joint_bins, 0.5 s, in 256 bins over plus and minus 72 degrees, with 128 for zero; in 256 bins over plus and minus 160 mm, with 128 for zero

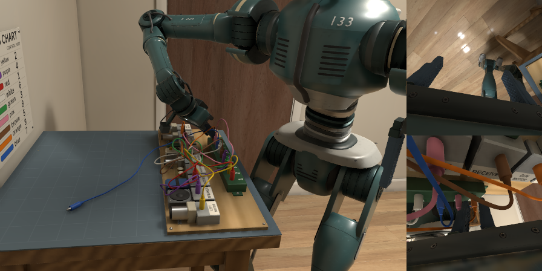R joints 87 75 -124 133 -75 84 -121, 135 -273 63, -69 10 -72, -13 -99 -1, 17. L joints 101 74 -89 117 -82 99 -137, 379 334 227, 0 0 -100, 0 -100 0, 110. Torso joints 389. Base. Camera 862 368 444, -68 -63 -37, -69 72 5

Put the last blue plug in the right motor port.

145 127 149 122 141 142 124 57 128 128 128 128 128 128 128 255 128 128 128 128
